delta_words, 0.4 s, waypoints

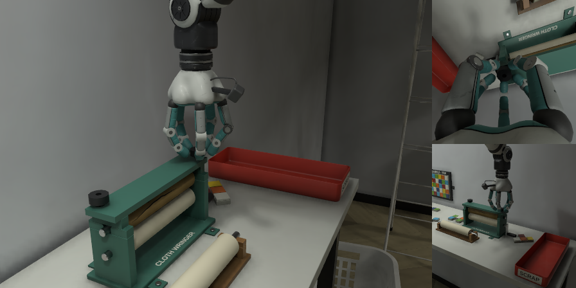R -36 252 735, 0 100 0, -99 0 16, 36, tips 0 -26 147, 25 -8 147, 15 21 146, -15 21 147, -25 -8 147. Camera 409, 0 32 95, 100 0 0

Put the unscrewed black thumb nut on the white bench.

R down 1 tipaway 0 open 1t500501500i500500500m500499500r500500500l500500500
